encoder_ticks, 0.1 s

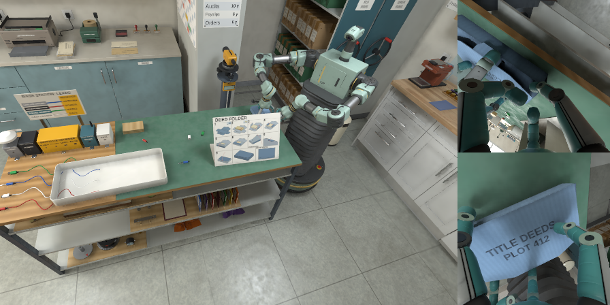R joints 80 46 -97 108 -132 113 12, 411 -269 44, -21 -16 -96, -94 -23 24, 133, tips 0 -99 137, 39 23 147, -70 37 145. L joints 79 6 -106 112 -154 72 -138, 403 -143 43, 27 -43 -86, -46 73 -51, 10, tips 0 0 146, 17 -9 108, -16 -10 108. Torso joints 383. Base. Camera 1660 519 1162, -51 -43 -74, -72 69 10
2957,2573,941,3282,544,3331,2183,133,0,-99,137,39,23,147,-70,37,145,2952,2115,839,3325,296,2865,473,10,0,0,146,17,-9,108,-16,-10,108,383,0,0,2048

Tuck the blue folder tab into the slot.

2949,2584,953,3273,554,3315,2173,130,0,-99,137,39,23,148,-65,35,147,2947,2113,836,3322,297,2865,473,15,0,9,151,17,-9,108,-16,-10,108,383,0,0,2048
